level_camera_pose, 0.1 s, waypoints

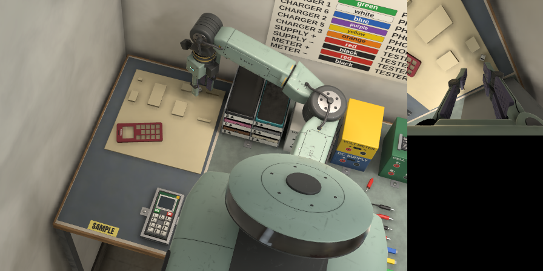R 73 1458 1031, 0 100 -1, 73 1 68, 34. Base. Camera 1525, 5 86 51, 100 -5 0
R518864508500600499573501568034 B500500500

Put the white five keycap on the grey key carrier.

R519866513500600500574500567034 B499500500
